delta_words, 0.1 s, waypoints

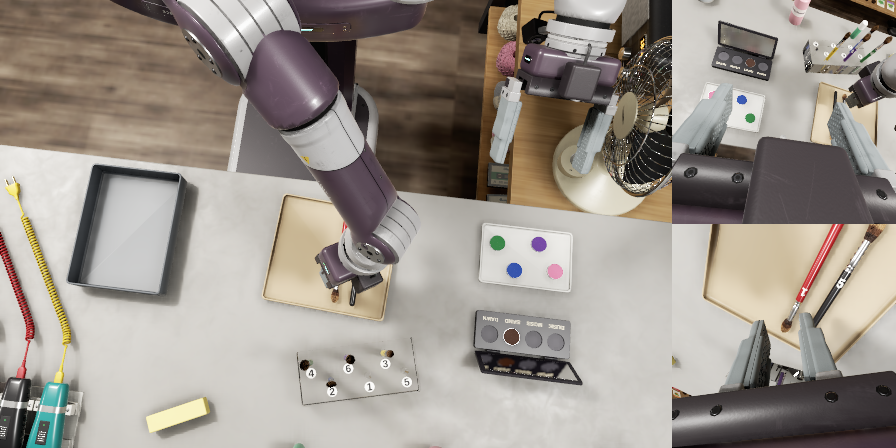R 4 841 111, -23 97 -9, 88 25 41, 30. L 246 638 225, -14 61 -78, -99 -11 9, 94. Camera 913, 0 98 22, 100 0 0

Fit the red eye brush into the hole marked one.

R right 1 down 6 away 5 tipaway 5 cw 17 tipright 7 L near 1
